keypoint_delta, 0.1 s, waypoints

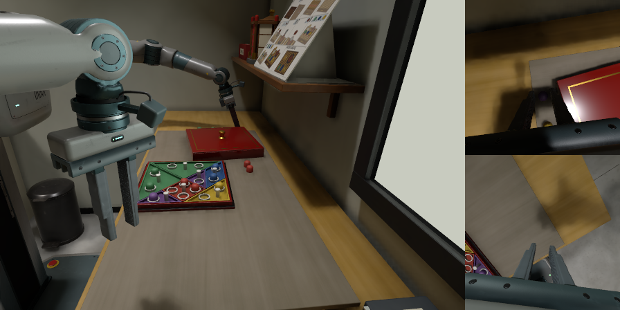R -169 278 343, 0 100 0, -55 0 -84, 31. L 40 402 1290, 34 94 4, 12 0 -99, 36. Base. Camera 1247, 2 40 92, 100 -4 0

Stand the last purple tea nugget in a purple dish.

R499500500502500499501500500 L499507501501500498503500498 B500500500
